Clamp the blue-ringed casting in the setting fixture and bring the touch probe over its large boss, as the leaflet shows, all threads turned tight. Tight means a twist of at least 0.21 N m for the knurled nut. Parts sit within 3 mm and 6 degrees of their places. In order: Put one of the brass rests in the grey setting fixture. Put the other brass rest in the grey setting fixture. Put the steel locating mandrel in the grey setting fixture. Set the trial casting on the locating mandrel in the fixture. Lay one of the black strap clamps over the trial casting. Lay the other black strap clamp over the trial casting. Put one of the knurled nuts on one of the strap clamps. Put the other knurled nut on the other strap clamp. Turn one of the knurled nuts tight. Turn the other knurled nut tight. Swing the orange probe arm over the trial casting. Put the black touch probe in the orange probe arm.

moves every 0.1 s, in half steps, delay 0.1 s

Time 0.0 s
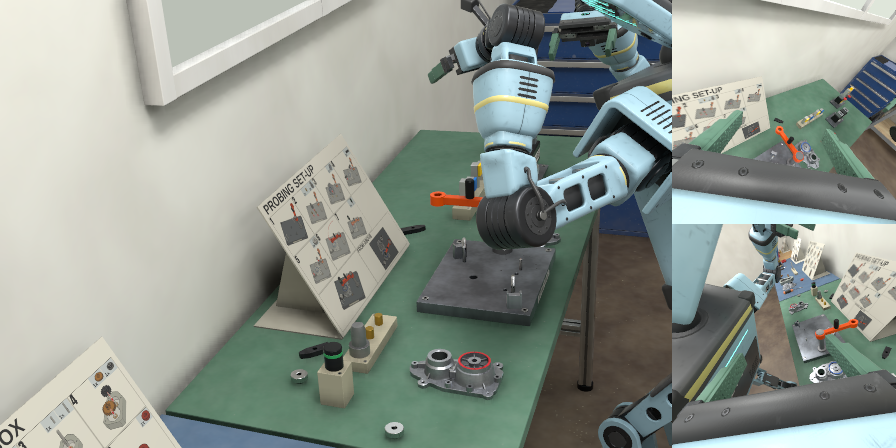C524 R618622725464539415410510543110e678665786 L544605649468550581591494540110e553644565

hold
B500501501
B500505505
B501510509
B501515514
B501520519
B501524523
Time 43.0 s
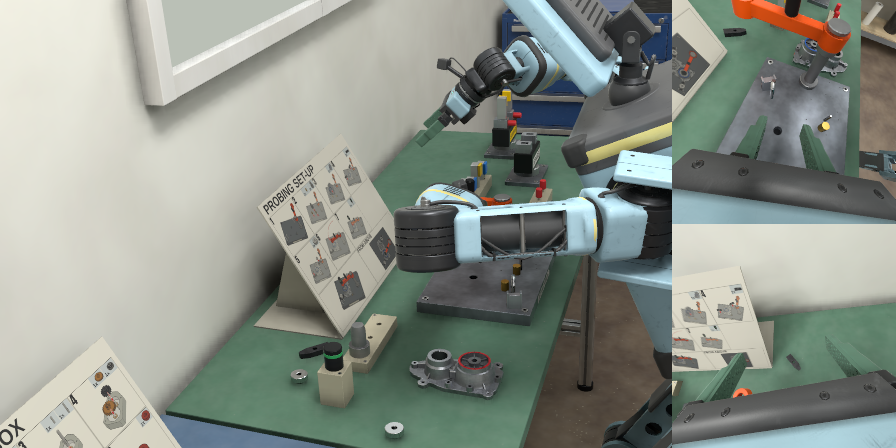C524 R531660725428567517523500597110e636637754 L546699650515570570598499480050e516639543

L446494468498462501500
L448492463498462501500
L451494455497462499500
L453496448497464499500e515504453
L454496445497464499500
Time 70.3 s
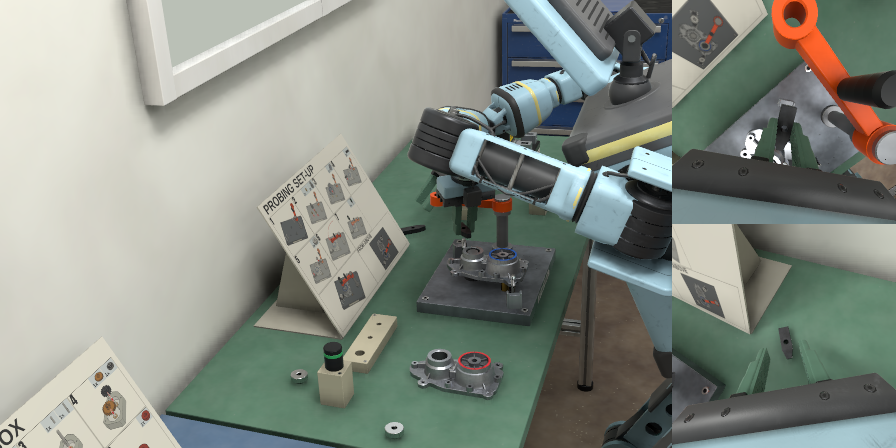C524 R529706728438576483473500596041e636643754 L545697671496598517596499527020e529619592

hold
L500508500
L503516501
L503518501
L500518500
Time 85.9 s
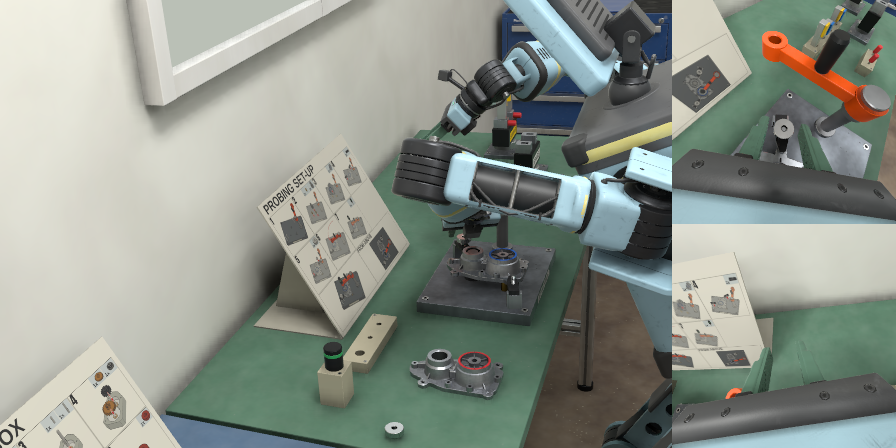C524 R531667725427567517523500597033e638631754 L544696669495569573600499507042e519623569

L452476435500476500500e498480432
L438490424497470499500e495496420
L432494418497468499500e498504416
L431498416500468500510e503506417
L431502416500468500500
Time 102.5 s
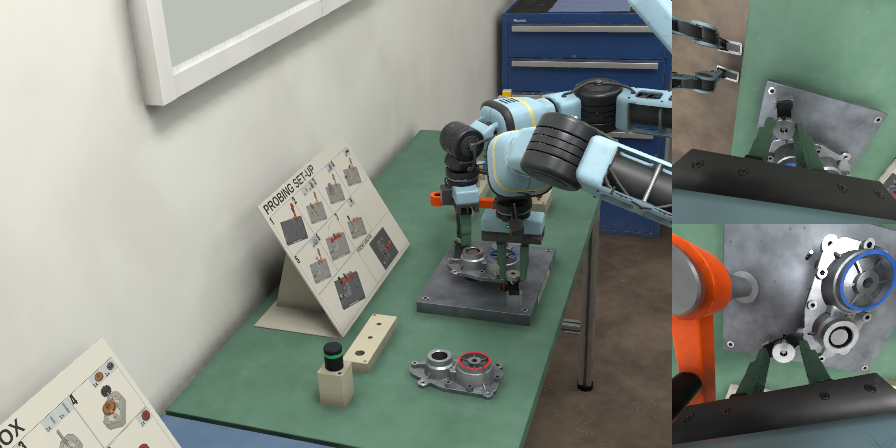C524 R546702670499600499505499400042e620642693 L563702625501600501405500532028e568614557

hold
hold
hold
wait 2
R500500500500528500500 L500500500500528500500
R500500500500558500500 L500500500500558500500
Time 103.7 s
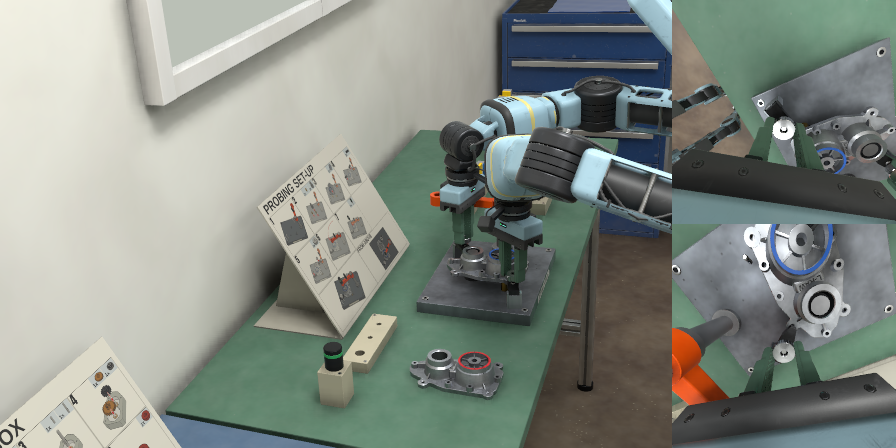C524 R546702671499600499433499425028e620640693 L563702625500600501455500589028e565619554

R500500500500608500500 L500498500500608500500e494514496
R500500500500610500500 L500498500500610500500
R500500500500610500500e499490498 L500498500500610500500
R499500498500610500500 L500498500500608500500
R499500498500610500500 L500498500500608500500
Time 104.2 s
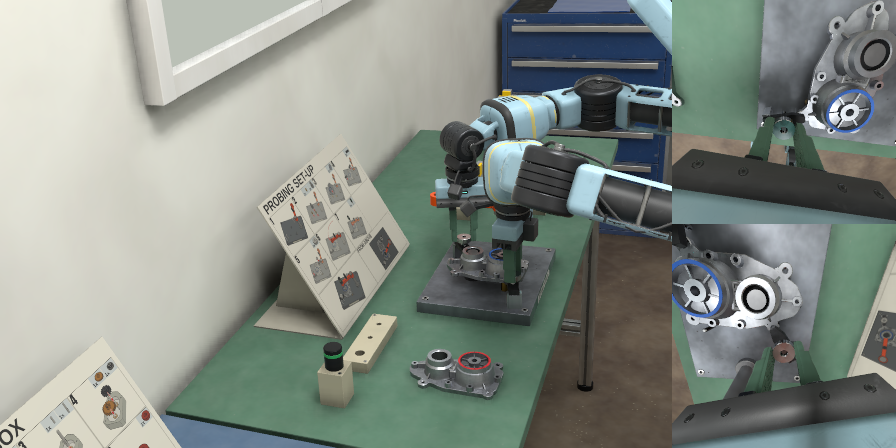C524 R546702671499600499402499518028e620639692 L563702625501600501553499585028e563624553

R500500500500608500500 L500498500500610500500
R500500500500608500500 L500498500500610500500
R500500500500610500500 L500498500500608500500e497510499
R500500500500610500500 L500498500500608500500
R500500500500608500500 L500498500500610500500
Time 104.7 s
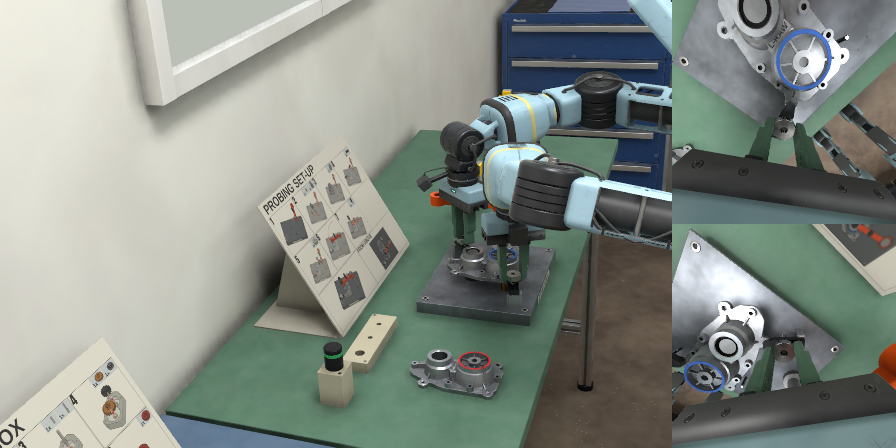C524 R546702671499600499463500593028e620638692 L563702625501600501600499500028e562629551

R498500501500608500500e498490496 L499498498500610500500
R498500501500610500500 L497498499500610500500
R498500501500610500500 L498498501500608500500
R498500501500610500500 L498498501500608500500e499504498
R498500501500610500500 L498498501500610500500
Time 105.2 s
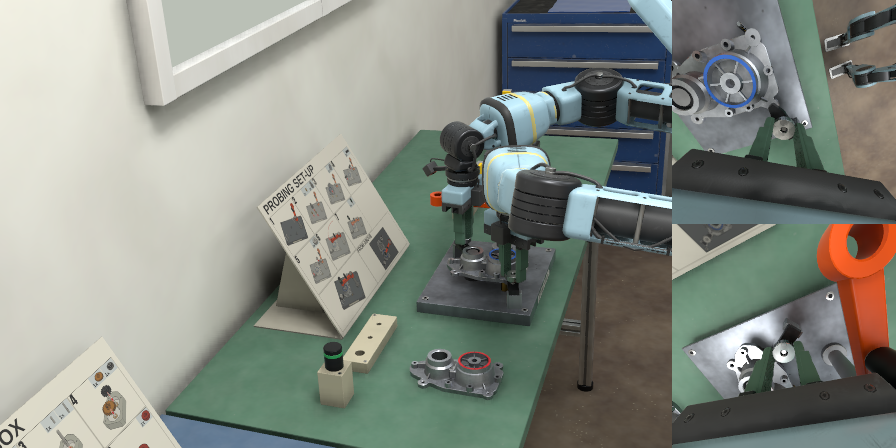C524 R546702670499600500560501580028e620636692 L563702625501600501552500415028e561633550

R498500501500610500500 L498498501500610500500
R498500501500608500500 L498498501500608500500
R498500501500604500500e498490496 L498498501500604500500
R498500501500598500500 L498498501500596500500
R498500501500578500500 L499498503500578500500
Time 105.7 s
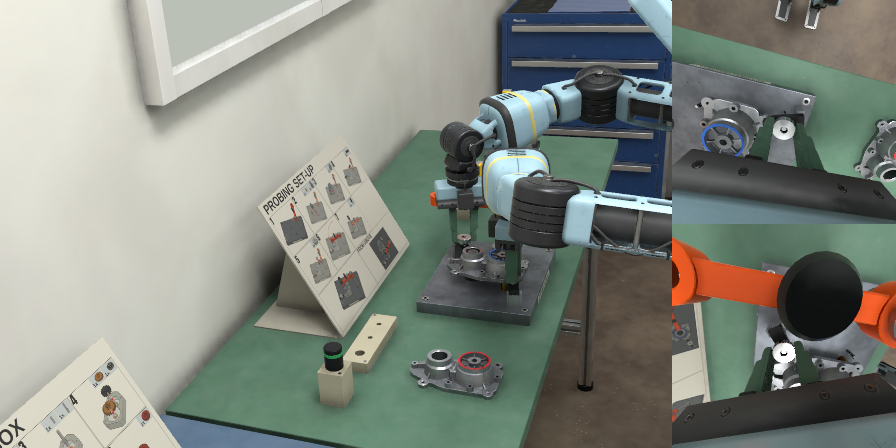C524 R546702670499600500600501492028e619635691 L563702625501600501456501410028e560635550

R498500501500556500512 L499498503500556500512
R498500501500530500500 L499498503500530500500
R500500500500510500500 L500500500500512500500
hold
R500498500500496500500 L500500500500494500500
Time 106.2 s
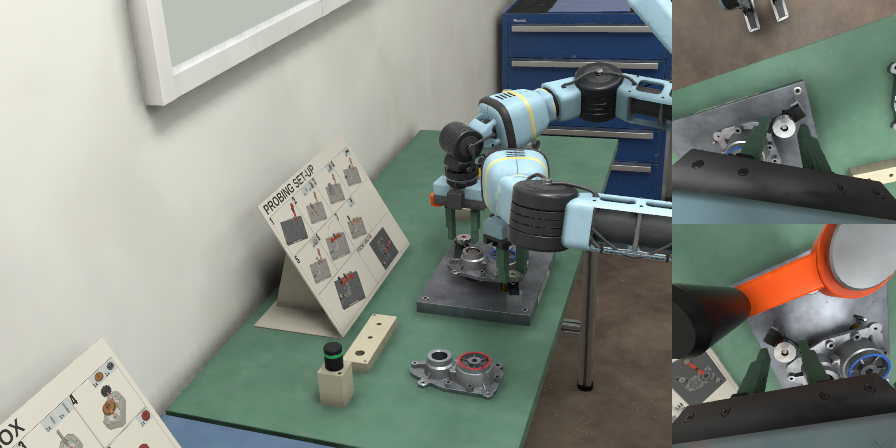C524 R546702670499600500587500450040e619634691 L563702625501600501422501438040e560636550

R500498500500472500500 L500500500500472500500e502492504
R500500500500444500500 L500500500500446500500
R500502500500418500500 L500500500500418500500
R500502500500402500500 L502502499500400500500
R500500500500394500500 L500500500500392500500e502486499
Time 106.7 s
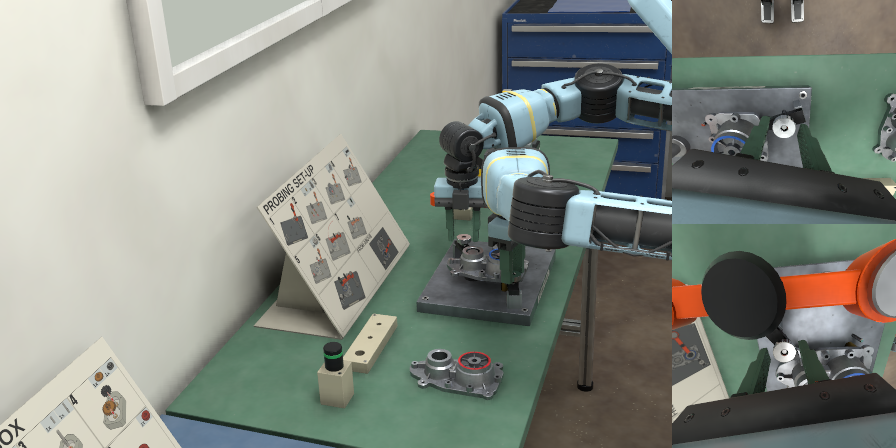C524 R546702670499600500599501486040e619635691 L563702625501600501450501413040e561635550

R500498500500390500500 L500500500500392500500
R500500500500390500500 L500500500500392500500
R500500500500392500500e500500500 L500500500500390500500
R500500500500392500500 L500500500500390500500
R500500500500390500500 L500500500500392500500e503486503
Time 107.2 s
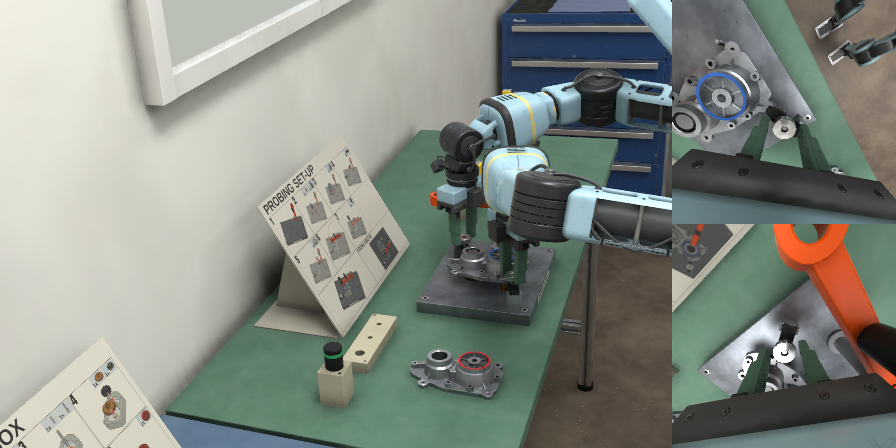C524 R546702670499600500565501576040e619636691 L563702625501600501547500412040e561632550

R500502500500390500500 L500500500500392500500
R500500500500390500500 L500498500500390500500
R500500500500392500500 L500500500500390500500e503486503
R500500500500392500500 L500500500500392500500
R500500500500390500500 L500500500500392500500
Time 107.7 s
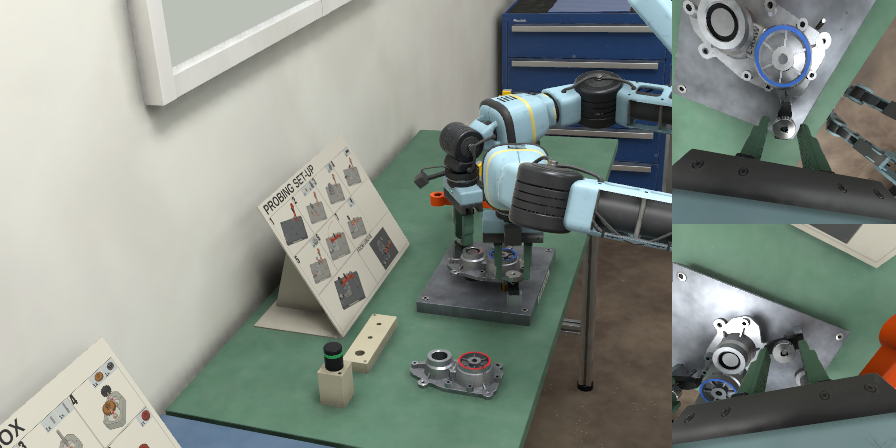C524 R546702670499600500469500595040e620638692 L563702625501600501600499494040e562629551

R500500500500390500500 L500500500500390500500e504482500
R500500500499392498500 L500500500500390500500
R500500500499392498500 L500500500500392500500
R500498500498390501500e500498500 L500500500500392500500
R500500500498390501500 L500500500500392500500
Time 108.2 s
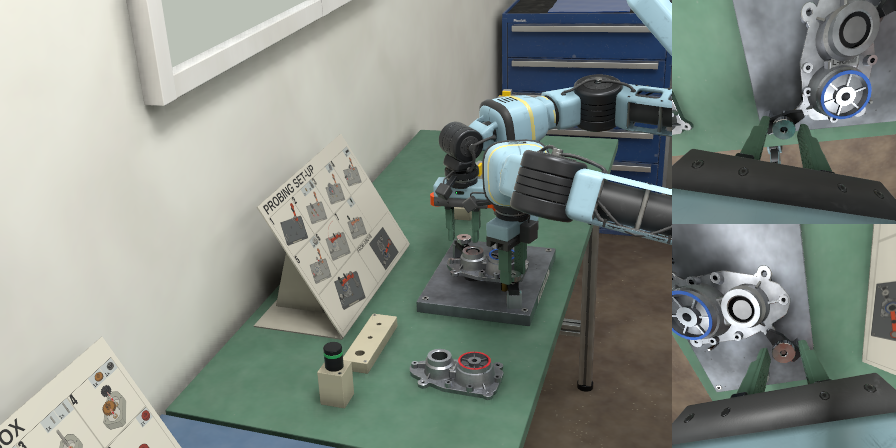C524 R546702671500600500403500524040e620640692 L563702625501600501558499582040e563625552

R500500500500392500500 L500500500498392501500
R502504499500392500500 L499502498500390500500e509478507
R500498500500390500500 L499498498500390500500
R500498500500392500500 L502498499500392500500
R500500500500396500500 L501500502500396500500
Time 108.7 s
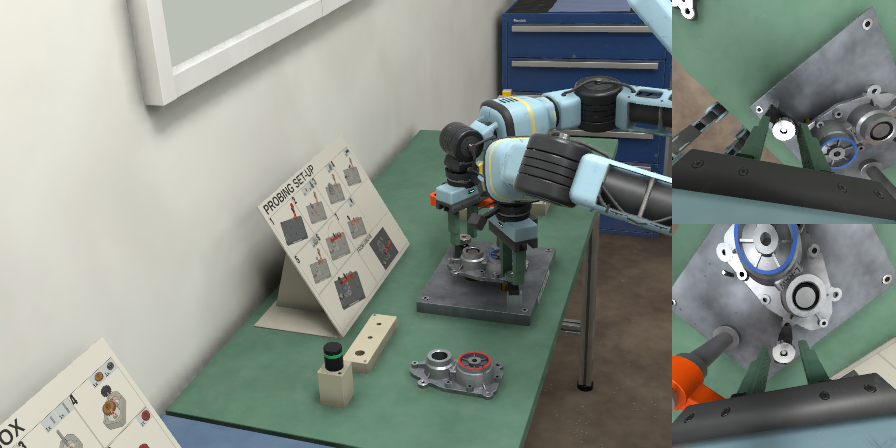C524 R546702671499600499429499430040e620641692 L563702625501600501460499592040e565620554

R500502500500402500500 L500502500500402500500
R500500500500422500500 L499500498500422500500e511480511
R500500500500444500500 L500500500500444500500
R500500500500470500500 L500498500500470500500
hold
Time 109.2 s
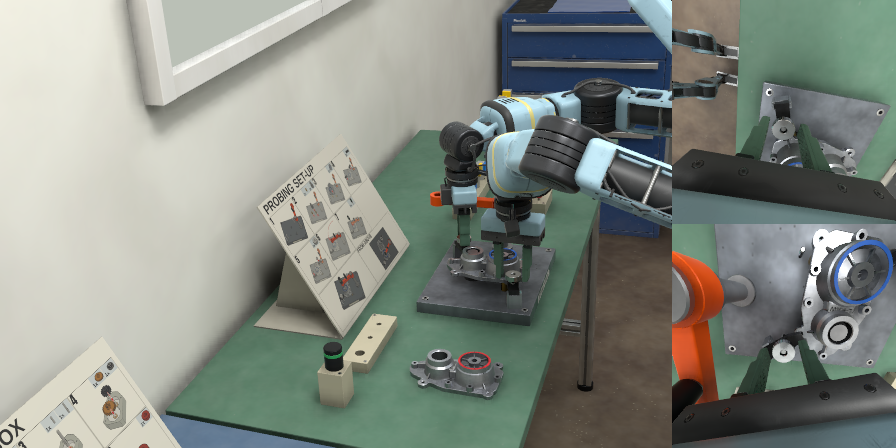C524 R546702671499600500500500400040e620641692 L563702625500600501407500536040e568615556

hold
R500498500500500500476 L500500500499500498476
hold
R500500500
hold
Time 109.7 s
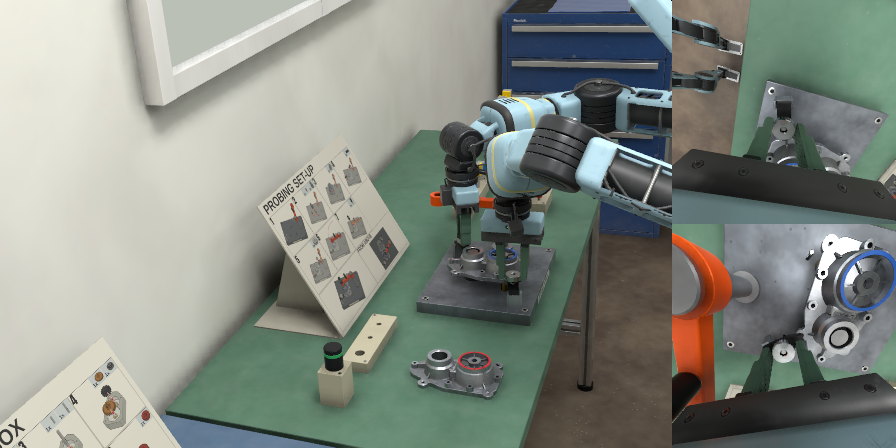C524 R546702671499600500505500400029e620642692 L563702625501600501405501532029e568615556

hold
hold
R500500500500528500500 L498500501501528502500
R500500500500558500500 L498500501501558502500
R500500500500582500500 L500500500500584500500
R500500500500600500500e500492500 L500500500500600500500
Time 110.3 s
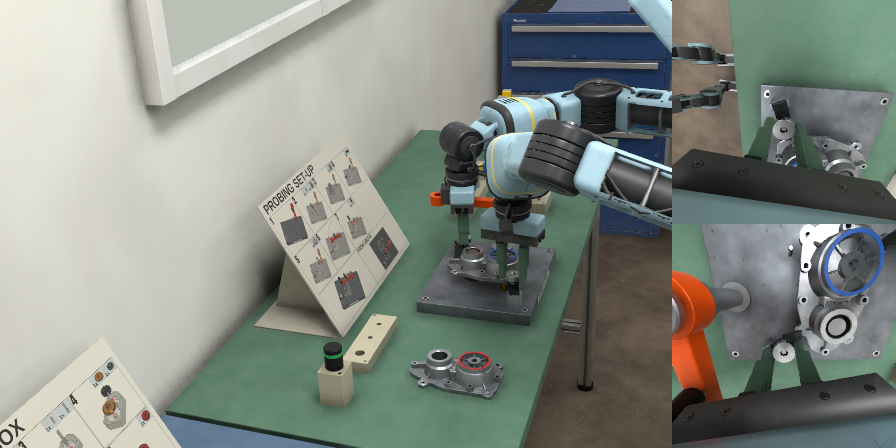C524 R546702671500600500476499403029e620642692 L563702625501600501418500558029e567616556

R500500500500608500500 L501500502502606499500
R500500500500608500500 L501500502502608499500
R500500500500608500500 L500500500502610499500
R500500500500610500500 L500500500502610499500
R500500500500610500500 L500500500502608499500e493516494
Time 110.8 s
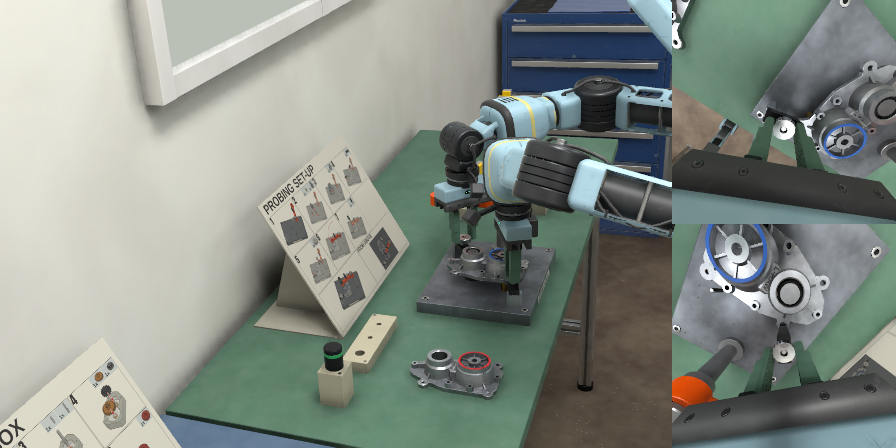C524 R546702671499600499406499467029e620640692 L563702625501600501504499600029e564622553

R500500500500610500500e497488497 L500500500502608499500
R500500500500610500500 L502500499502610499500
R500500500502610499500 L500500500502610499500
R500500500502608499500 L500500500502608499500
R500500500500608500500 L500500500502608499500
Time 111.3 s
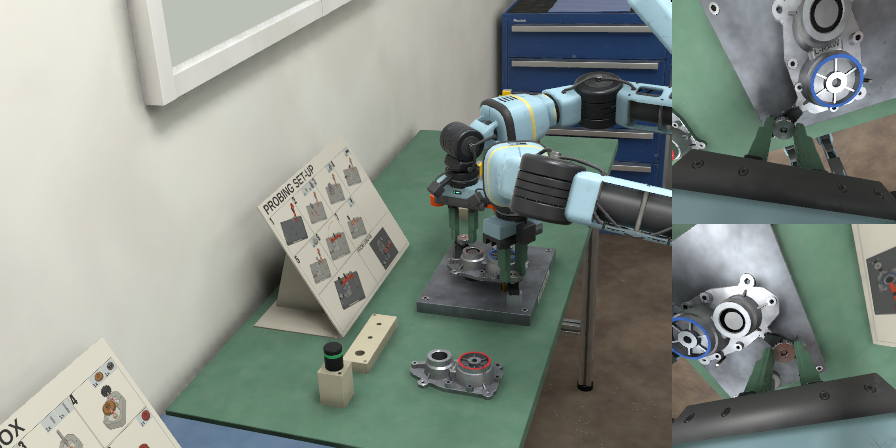C524 R546702671499600500423500564029e620638692 L563702626500600500587499549029e563627552

R500500500500610500500 L499500498502610499500
R500500500500610500500 L499500498500610500500e497512497
R500500500500610500500 L499500498499608498500
R500500500500608500500 L499500498499608498500
R500500500500608500500 L497500499500610500500
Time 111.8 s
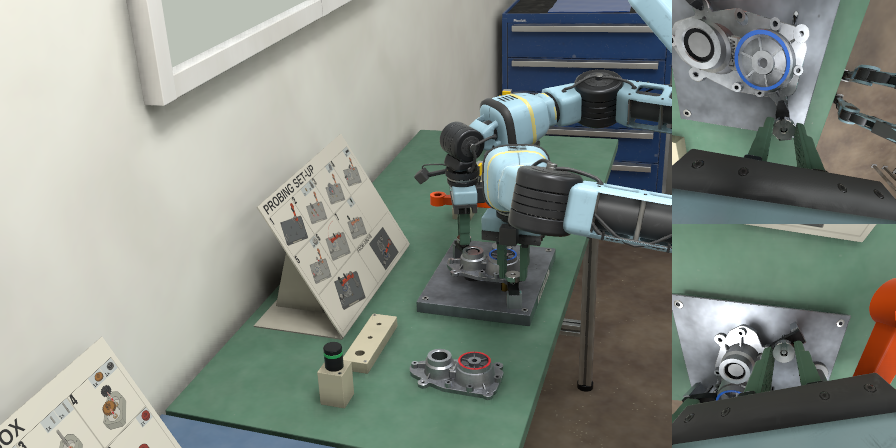C524 R546702671499600499514501599029e620638692 L563702626501600501587500451029e561631551

R500500500500610500500 L497500499500610500500e498504496
R500500500500610500500 L497500499500608500500
R500500500500608500500e498486496 L498500501500608500500
R500500500500608500500 L498500501500610500500
R500500500500608500500 L498500501500608500500
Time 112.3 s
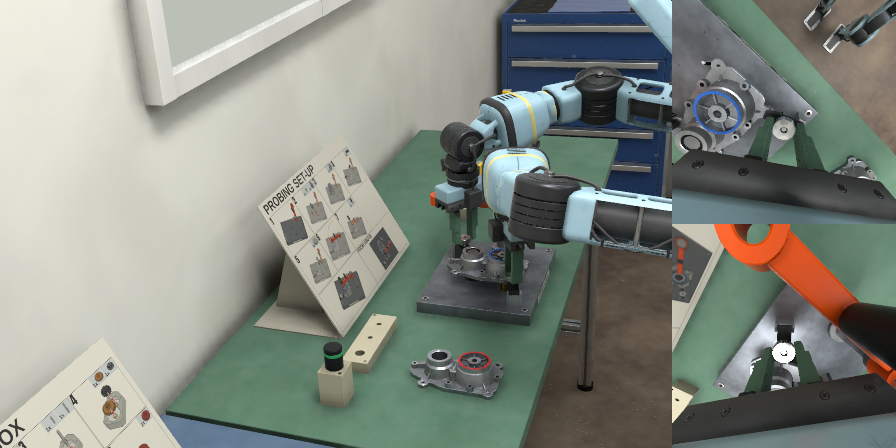C524 R546702670499600500591501541029e620636692 L563702625501600501504501400029e561633550

R500500500500606500500 L498500501500604500500
R498500501500598500500 L498500501501598502500
R498500501500578500500 L496500502501578502500
R498500501500556500511 L497500503500556500511
R500500500500530500500 L499500503500530500500
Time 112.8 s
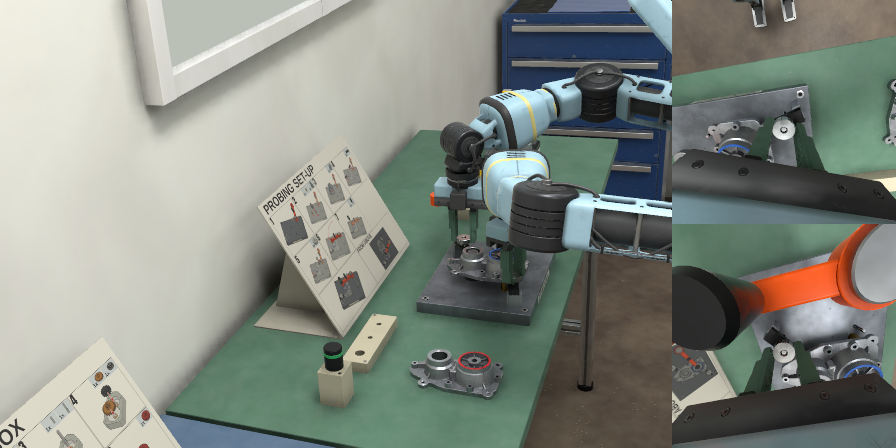C524 R546702670499600500591501458029e619634691 L563702625501600501428501431029e560636550

R500500500500510500500
L500500500
R500500500500496500500 L500498500500496500500
R500500500500472500500 L500500500500474500500e502490504
R500500500500444500500 L500500500500446500500
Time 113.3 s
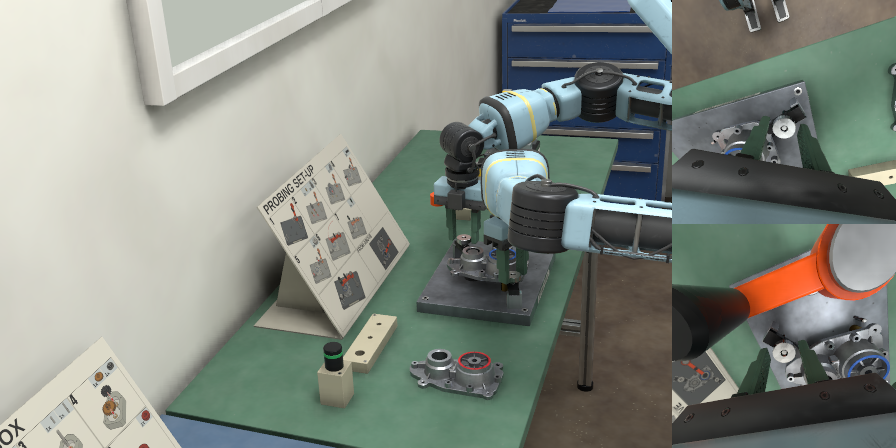C524 R546703671499600500588500453040e619634691 L563702625501600501424501435040e560637550

R500500500500418500500 L500500500500418500500
R500500500500402500500 L500500500500400500500
R500502500500394500500 L500500500500392500500
R500500500500392500500 L500500500500392500500e503486501
R500500500500390500500 L500500500500392500500
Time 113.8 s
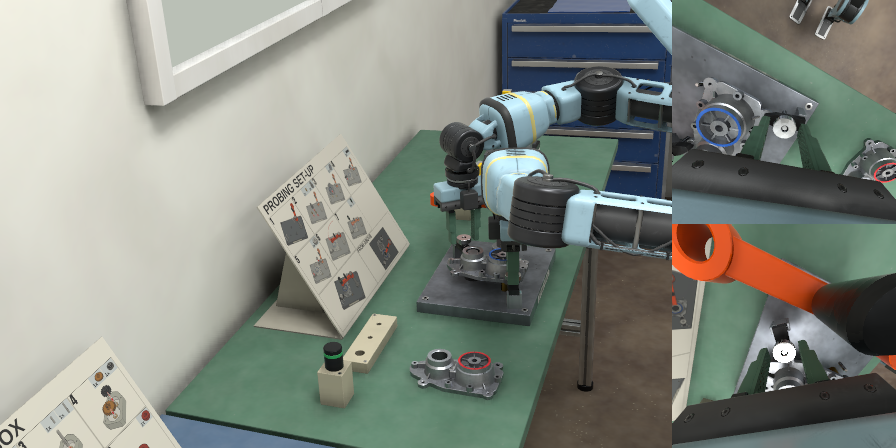C524 R546703670499600499594501534040e620636691 L563702625501600501498501400040e561635550

R500500500500390500500 L500500500500390500500
R500504500500390500500 L502502499500390500500
R498500501500392500500 L500500500500392500500e503486501
R500498500500392500500 L500500500500392500500
R500500500500390500500e500498500 L500498500500390500500
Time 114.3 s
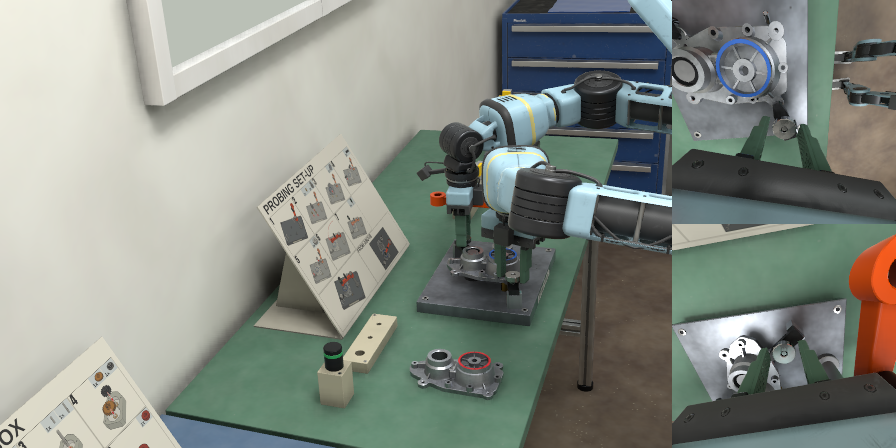C524 R546703671499600500520500598040e620638692 L563702625501600501584500446040e561631551

R500500500500390500500 L502500499500390500500
R499500498500390500500 L500500500500392500500e504484505
R500500500500392500500 L498500501500392500500
R500500500500392500500 L500500500500390500500
R500500500500390500500 L500500500500390500500
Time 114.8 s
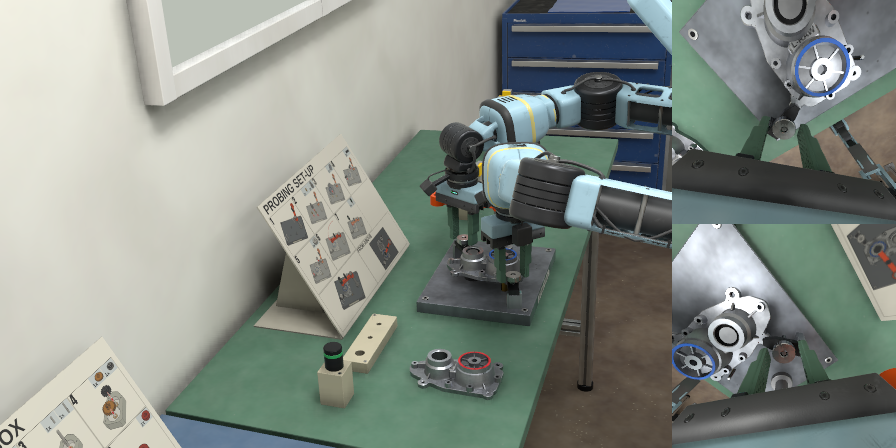C524 R546703671499600500427499568040e620639692 L563702625501600501590499543040e562628552

R502500499500390500500 L500500500500392500500e507480506
R500500500500392500500 L500500500500392500500
R500500500500392500500 L500500500500390500500
R500502500499390498500 L499502498500390500500
R500500500499390498500 L499500498500392500500e508478508
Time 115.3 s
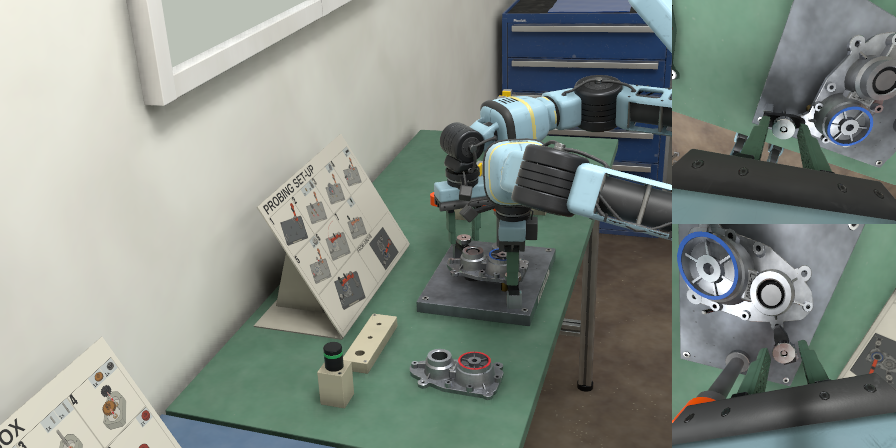C524 R546703670499600500404499473040e620640692 L563703625501600501510499599040e563624553

R500500500500392500500 L500498500500392500500
R500500500500392500500 L500498500500392500500
R500500500500396500500 L500500500500396500500
R500500500500402500500 L500502500499402498500
R500500500500422500500e500496500 L500500500499422498500
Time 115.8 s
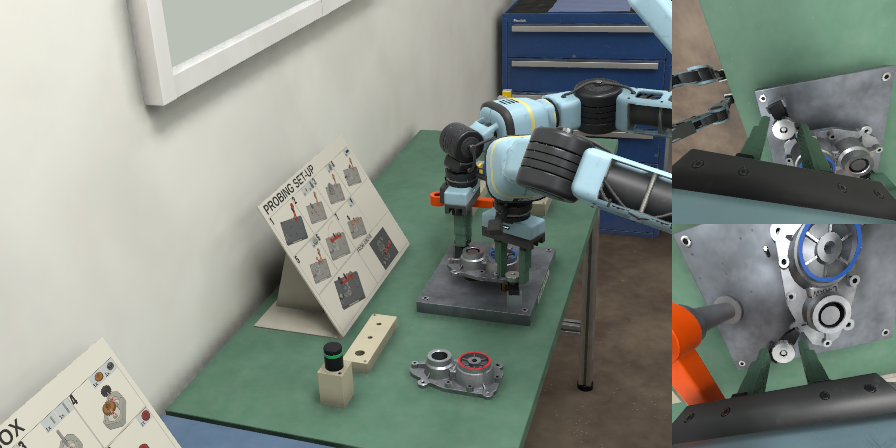C524 R546703670499600500470499405040e620642692 L563703625501600501422500563040e566618555

R500500500500444500500 L500498500500444500500
R500498500500470500500 L500500500500470500500
R500500500500490500500
hold
R500500500500500500476 L500500500500500500476
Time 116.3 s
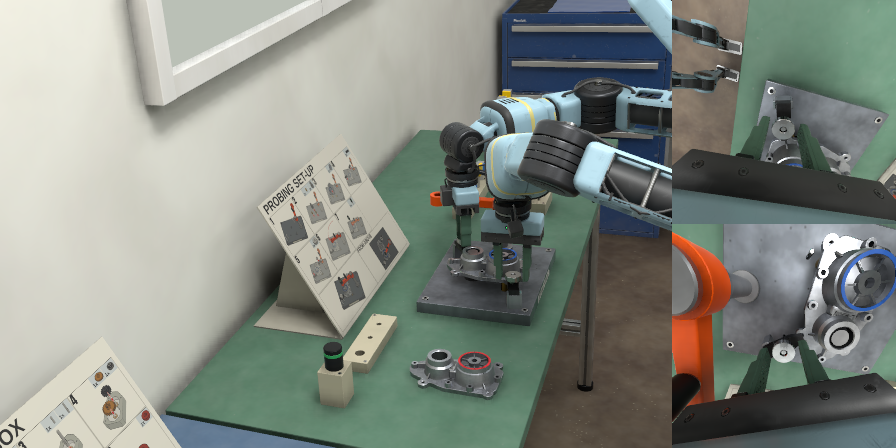C524 R546703671499600500505500400040e620641692 L563702625501600501405501532040e567616556

hold
hold
hold
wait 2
R500500500500528500500 L500500500501528502500e502498504
R500500500500558500500 L500500500501558502500
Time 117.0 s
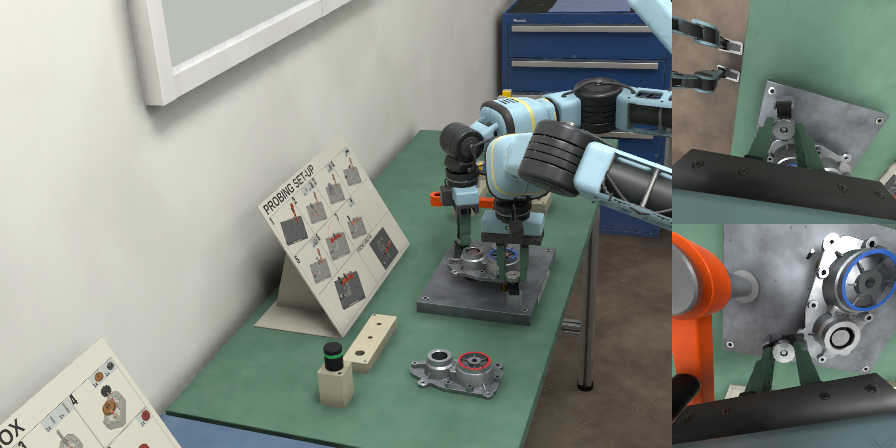C524 R546703671499600500505500400028e620641693 L563702625501600501405501532029e567616556

R500500500500584500500 L500500500500584500500
R500500500500600500500 L500500500500600500500
R500500500500606500500 L500500500501606502500
R500500500500608500500 L500500500500608500500
R500500500500610500500e499492498 L500500500502610499500
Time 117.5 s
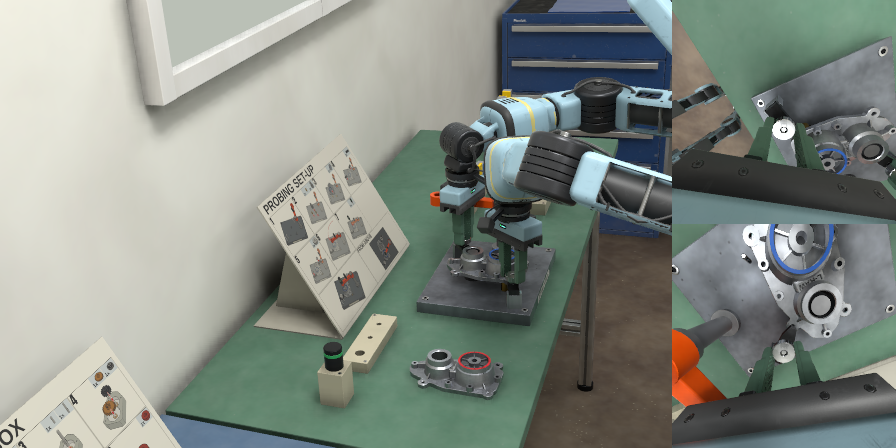C524 R546703671499600499434499425028e620641693 L563702625501600501455500589029e565620554

R499500498500610500500 L500500500502610499500
R499500498500610500500 L500500500500608500500
R499500498500608500500 L500500500502608499500
R499500498500608500500 L500498500502610499500
R499500498500610500500 L500498500500610500500e497510497
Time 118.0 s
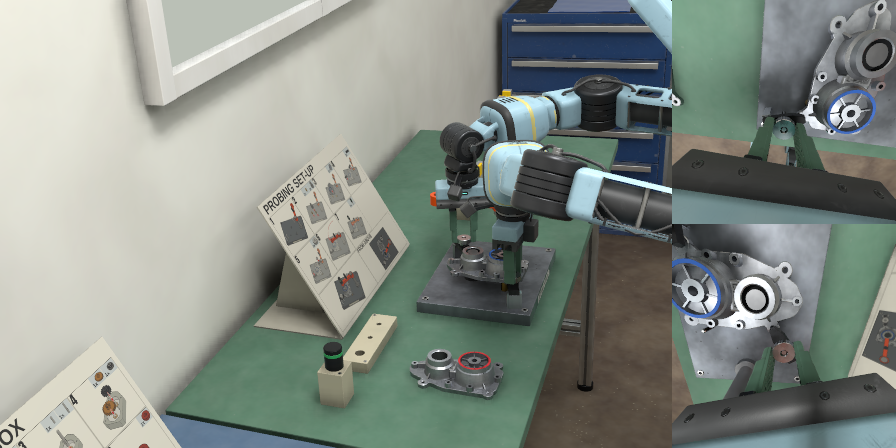C524 R546703671499600500402499518028e620640692 L563703625501600501552499585029e563626552

R499500498500610500500e499490498 L500498500500608500500
R499500498500608500500 L500498500502608499500
R499500498500608500500 L500498500500610500500
R497500499500610500500 L500498500500610500500
R497500499500610500500 L500498500500608500500
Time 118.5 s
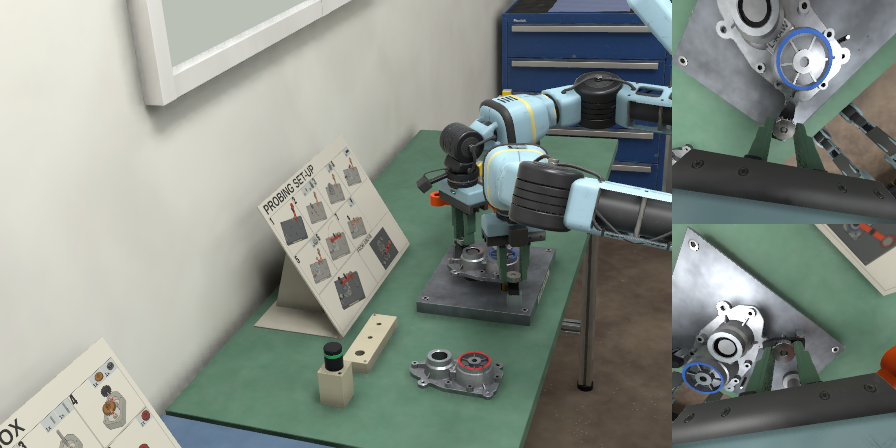C524 R546703671500600500463500593028e620638692 L563703625500600501600500500029e562630551

R497500499500610500500 L500498500500608500500
R498500501501608502500 L500498500500610500500e498506496
R498500501501608502500 L498498501500610500500
R498500501500610500500 L498498501500610500500
R498500501500610500500e498488496 L498498501500608500500
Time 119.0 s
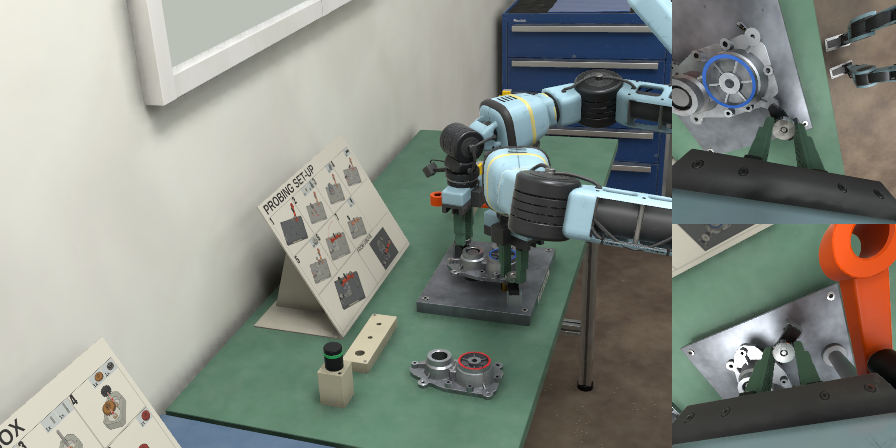C524 R546703670499600499560501580028e620637692 L563703625500600501552501415029e561633550

R498500501500610500500 L498498501500608500500
R498500501500608500500 L498498501500608500500
R498500501500604500500 L498498501500606500500e499504498
R498500501500598500500 L498498501500598500500
R498500501500578500500 L499498503500578500500
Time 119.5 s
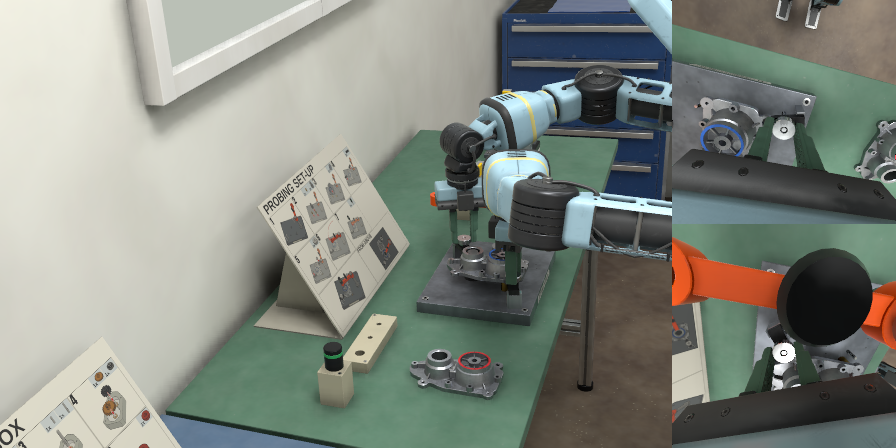C524 R546703670499600499600501492028e619635691 L563703625501600501456501410029e560636550

R498500501500556500512 L499498503500556500511
R498500501500530500500 L499498503500530500500
hold
R502500499500502500500
R502500499500496500500 L499500498500496500500
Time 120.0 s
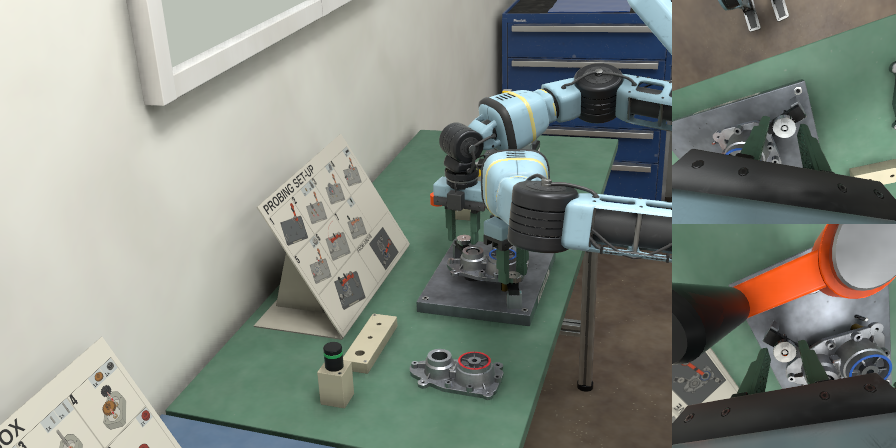C524 R546703670499600499587500450040e619634691 L563703626501600501422501438040e560637550

R501500502500472500500 L500500500500474500500
R501500502500446500500 L500500500500446500500
R500500500500418500500 L500502500500418500500e502492504
R500500500500400500500 L500500500500400500500
R500500500500392500500 L500500500500392500500
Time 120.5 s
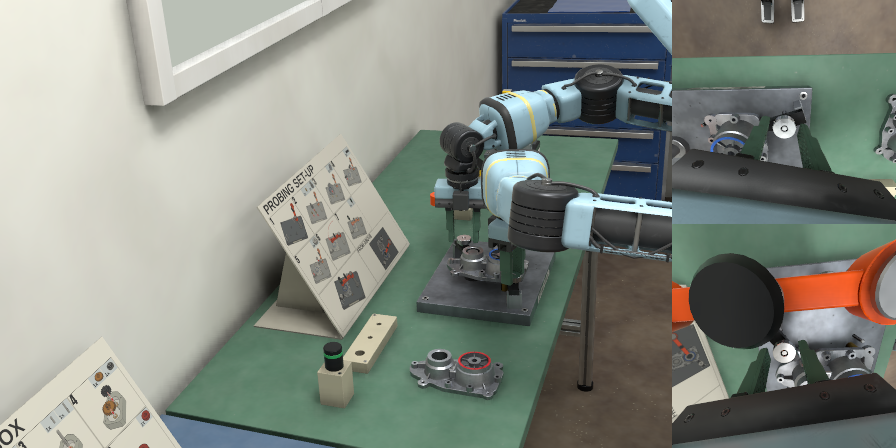C524 R546703671499600499599501485040e620635691 L563703625501600501450501413040e560636550

R500500500500392500500 L502500499499390498500e502486499
R500500500500392500500 L500500500500392500500
R500500500501392502500 L500500500500392500500
R500500500501390502500 L502500499500390500500
R500500500500390500500e500502500 L500500500500390500500
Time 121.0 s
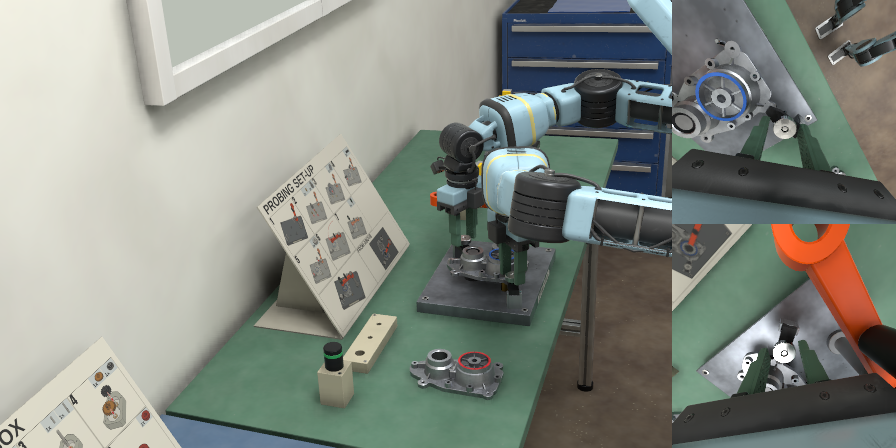C524 R546703670499600499565501576040e620637692 L563703625501600501547500412040e561633550

R500500500500390500500 L500500500500392500500
R500500500500392500500 L500500500500392500500e503484503
R500500500500392500500 L500500500500390500500
R500500500500390500500 L500500500500390500500
R500500500500390500500 L500498500500392500500
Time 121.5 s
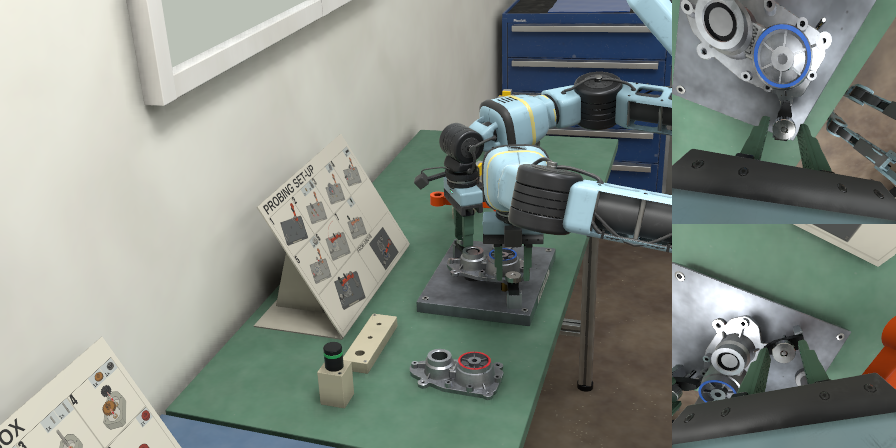C524 R546703670499600499469500595040e620639692 L563703625501600501600499494040e562630551

R500500500500392500500 L500500500500392500500e506480504
R500500500500392500500 L500500500500392500500
R500500500500390500500 L498500501500390500500
R500504500500390500500 L499502498500390500500
R497498499500392500500 L499500498500392500500
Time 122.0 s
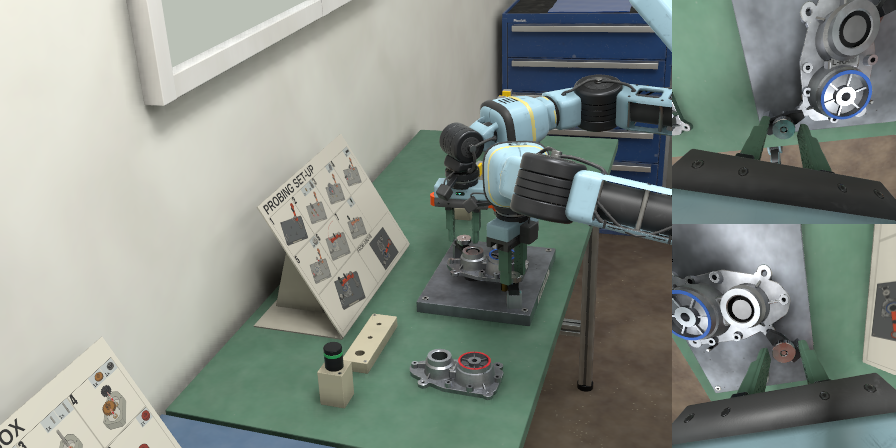C524 R546703671499600500403500523040e620640692 L563703625501600501557499582040e563626552

R500498500500392500500 L502500499500392500500e507480506
R502500499500390500500 L500500500500392500500
R501500502500390500500e501498502 L500498500500390500500
R500500500500392500500 L500500500499392498500e511476511
R499500498500396500500 L500500500499396498500
